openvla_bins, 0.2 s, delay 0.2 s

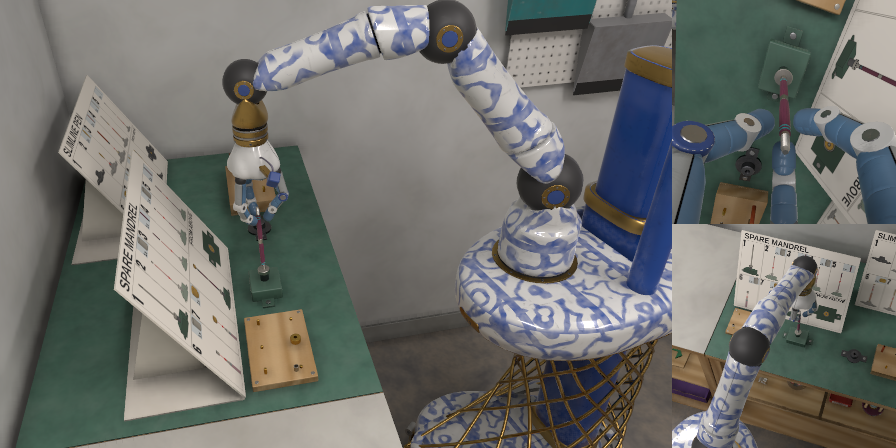R -143 -19 1132, 1 83 55, -100 0 3, 17, tips 0 -17 147, 15 8 147, -15 8 147. Camera 797, -2 -83 -56

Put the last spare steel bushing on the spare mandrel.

136 142 105 128 137 134 31 128 128 128 128 128 128 128 128 128
